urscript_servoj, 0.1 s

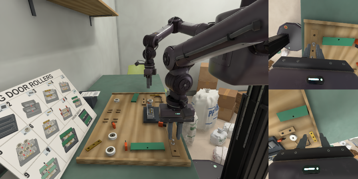R joints 118 56 -128 115 -70 7 -20, 425 -269 903, 0 0 -100, -26 -97 0, 45. L joints 109 53 -123 129 -69 -2 73, 352 204 874, 0 1 -100, 100 0 0, 18. Torso joints 708. Base. Camera 459 624 1221, 7 -93 -36, -100 -7 -4
servoj([2.0516, 0.9803, -2.2422, 2.0132, -1.2236, 0.1252, -0.3439]) # right
rq_move(150) # right
servoj([1.8983, 0.9207, -2.1467, 2.2573, -1.2114, -0.0418, 1.2745]) # left
rq_move(212) # left
set_torso([0.708])
set_base([0.000, 0.000, 0.0000])

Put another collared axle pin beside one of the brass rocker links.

servoj([1.8903, 0.9162, -2.1486, 2.2521, -1.2060, -0.0481, 1.2734]) # left
set_base([0.000, 0.000, -0.0001])
